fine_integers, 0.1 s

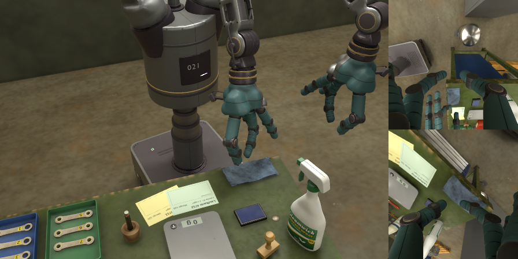R 742 -117 90, 31 -16 -94, -45 84 -29, 38, tips 0 -35 232, 37 164 206, 0 32 234, -37 164 206. L 808 204 141, -1 -15 -99, 98 -19 2, 38, tips 0 34 232, 37 -164 207, 0 -32 234, -37 -164 207. Camera 1539 -636 966, -71 31 -63, 44 89 -5
74206,-11658,9015,-7339,27654,-3476,3779,0,-3452,23187,3685,16393,20638,0,3157,23439,-3685,16438,20641,80759,20363,14102,23371,19247,-1541,3787,0,3449,23192,3685,-16395,20671,0,-3168,23450,-3685,-16422,20657

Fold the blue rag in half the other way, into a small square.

74973,-11000,9016,-5445,28672,-2854,3764,0,-3468,23182,3685,16398,20632,0,3109,23445,-3685,16484,20580,80784,20364,14029,23375,19224,-1399,3799,0,3494,23187,3685,-16370,20693,0,-3089,23457,-3685,-16414,20740
